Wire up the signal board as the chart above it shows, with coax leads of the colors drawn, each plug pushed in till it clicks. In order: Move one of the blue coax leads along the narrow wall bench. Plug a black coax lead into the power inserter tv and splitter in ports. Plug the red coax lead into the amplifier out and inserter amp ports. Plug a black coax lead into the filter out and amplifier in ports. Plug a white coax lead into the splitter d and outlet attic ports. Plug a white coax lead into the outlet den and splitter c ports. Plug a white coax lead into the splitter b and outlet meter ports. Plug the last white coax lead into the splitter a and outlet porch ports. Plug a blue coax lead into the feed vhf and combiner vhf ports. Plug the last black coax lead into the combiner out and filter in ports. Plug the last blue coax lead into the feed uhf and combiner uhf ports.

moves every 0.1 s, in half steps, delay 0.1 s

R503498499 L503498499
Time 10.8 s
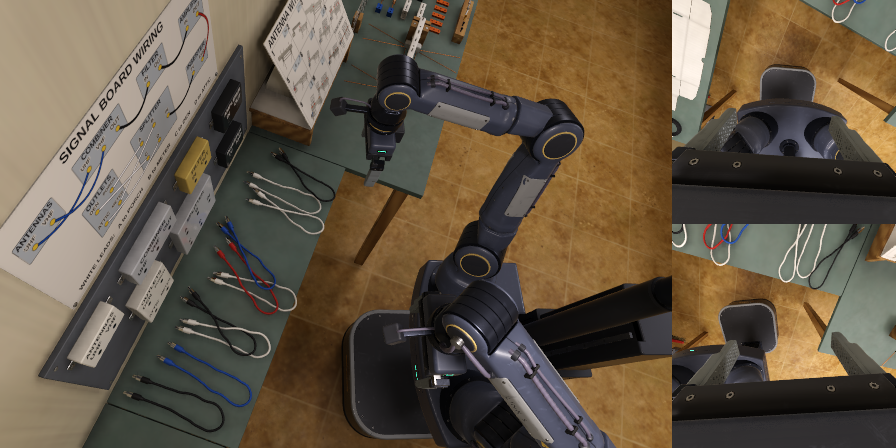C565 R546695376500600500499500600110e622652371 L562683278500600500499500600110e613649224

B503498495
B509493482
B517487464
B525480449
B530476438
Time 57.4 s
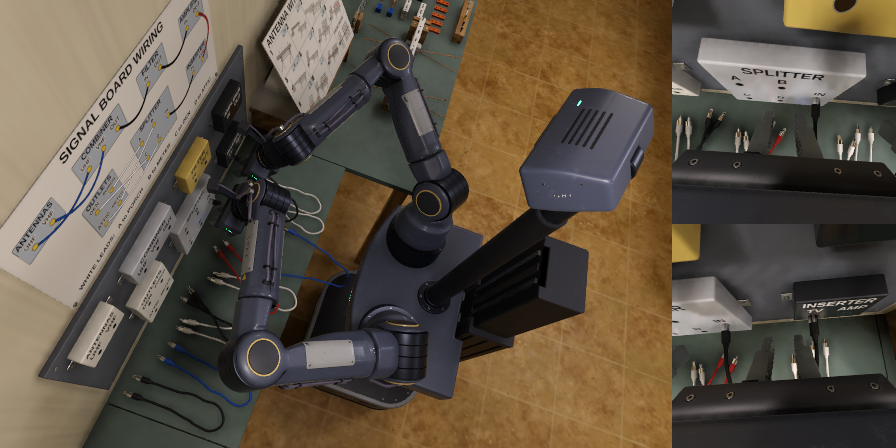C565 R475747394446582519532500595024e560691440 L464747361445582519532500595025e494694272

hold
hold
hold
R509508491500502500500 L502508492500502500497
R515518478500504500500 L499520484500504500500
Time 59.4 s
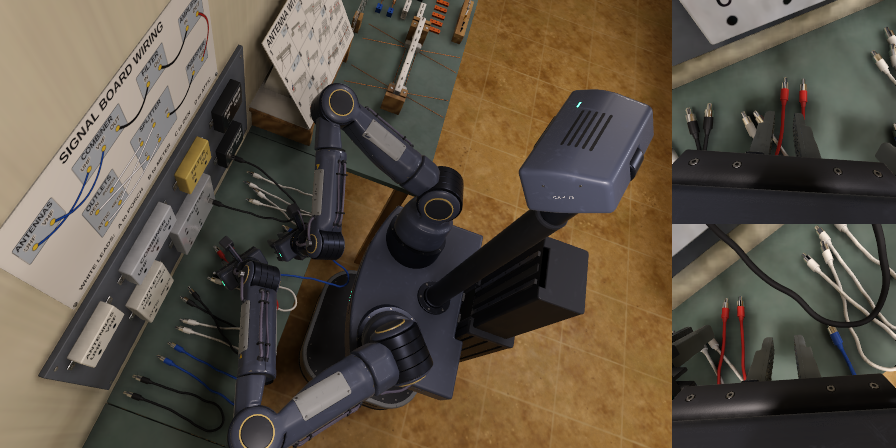C565 R498779361452581535574516565024e530703413 L469781347464582544578500563022e494717246

R492512507499504502500 L482514520500504500500
R496506503 L491506509
hold
L502498501
hold
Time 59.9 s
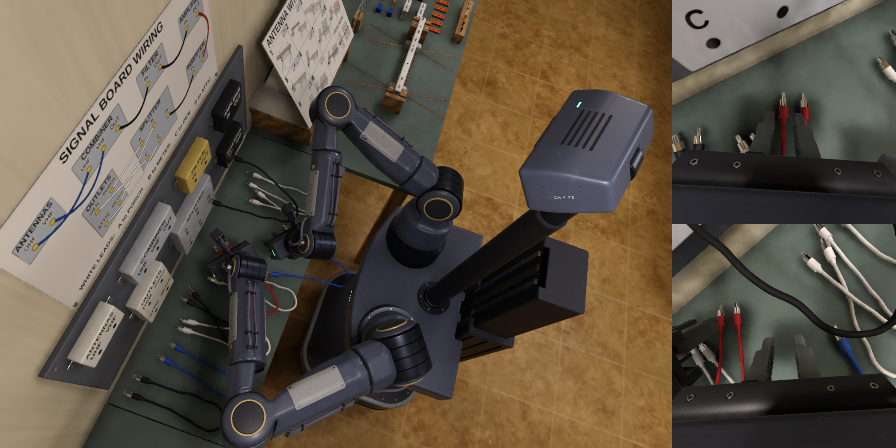C565 R496781362452581535576517563024e529704413 L466784351465582545580500561022e493719248

L502500501
L497510505502498501500
L494520513502494501500
L491532518500492500500
L491538518500492500500
L492532512
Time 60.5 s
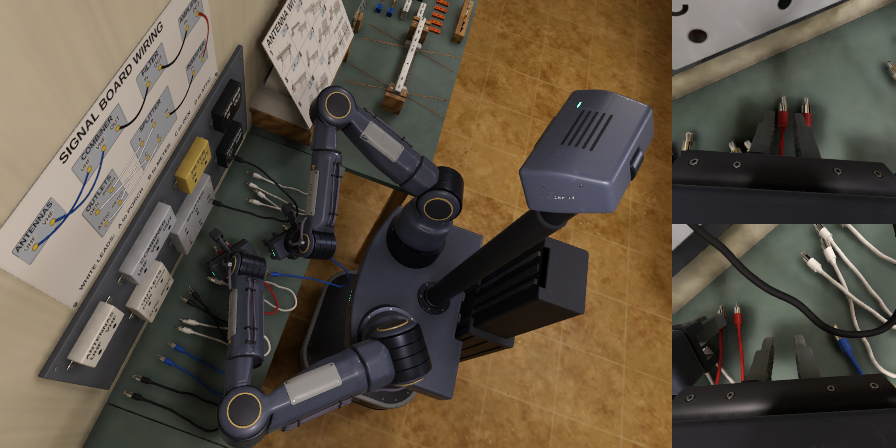C565 R496781362452581535576517563024e529704413 L464791354463582544577500564022e490724252

L497522505
hold
hold
hold
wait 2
L499498502
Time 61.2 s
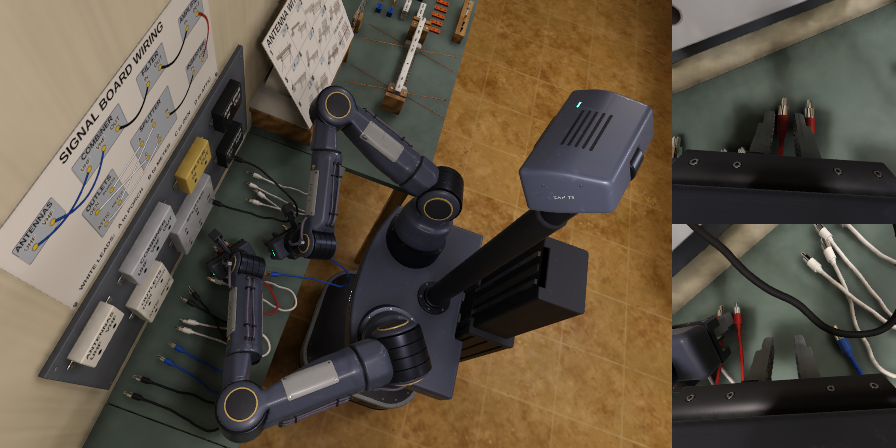C565 R496781362452581535576517563024e529704413 L463794355463582544576500565022e490726253

hold
L502498501
hold
hold
L502498501500498500479
hold
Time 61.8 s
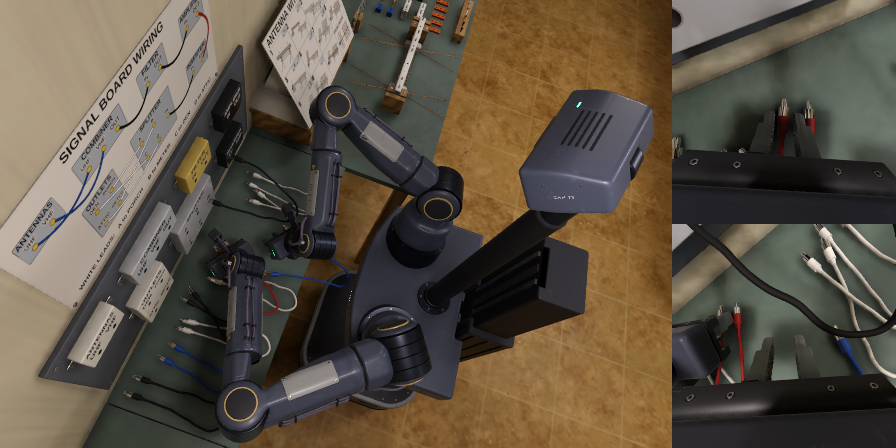C565 R496781362452581535576517563024e529704413 L463793355463582544576500565022e490726253

hold
hold
hold
hold
hold
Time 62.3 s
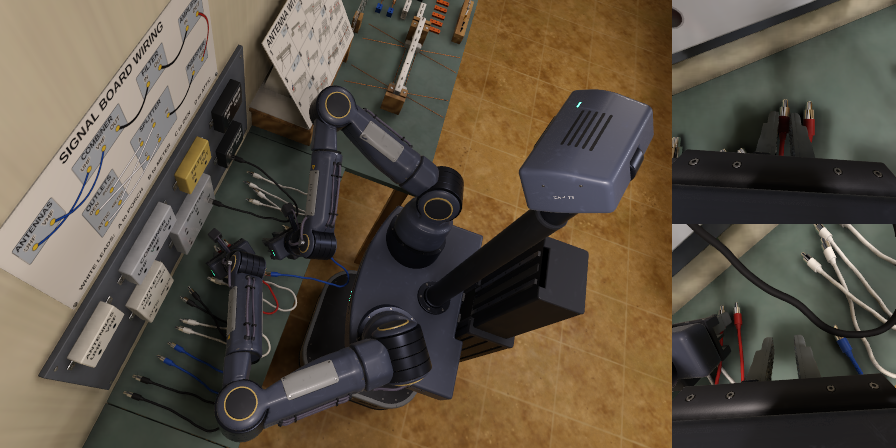C565 R496781362452581535576517563024e529704413 L463793355463582544576500566013e490726254

L503486499e501498498
L501472498e503488495
L496460494501498498500e505480489
L493458488504494497500
R490498497501502498500 L485468475507490495500
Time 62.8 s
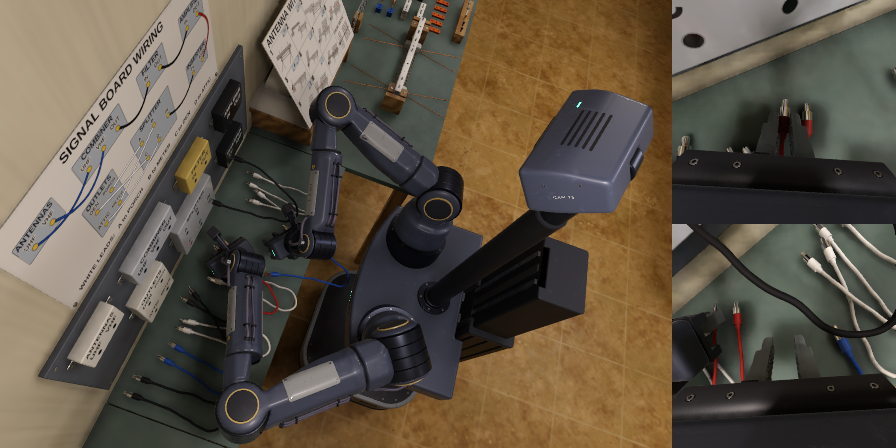C565 R496781362452581535576517563024e529704413 L462787354463582544575498566013e491722251

R477500493 L479482465511488492500
R461500488504504497500 L468488456514484489500
R448498484505504494500 L464490451516480485500
R436496480508508488500e476518457 L463492449516478485500e523516451
R431498482509510486500e473524449 L464492450515480487500e524518454
